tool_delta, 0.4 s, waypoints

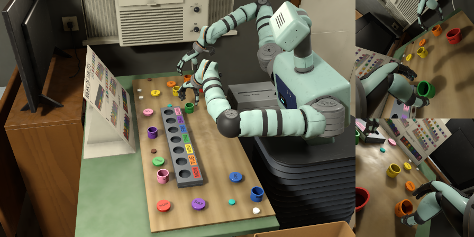R 44 807 1534, 0 100 0, -99 0 -16, 54, tips 12 6 105, 18 73 106, 4 73 105. L 43 806 1280, 0 100 0, 76 0 -65, 55, tips 13 -5 105, 18 -73 106, 3 -73 105. Base. Camera 871, -1 57 82, 100 1 0

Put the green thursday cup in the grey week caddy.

R500500500500500500501t500500500i500500500m500500500 L501500515500500500490t500493500i500506500m500508500 B500500500
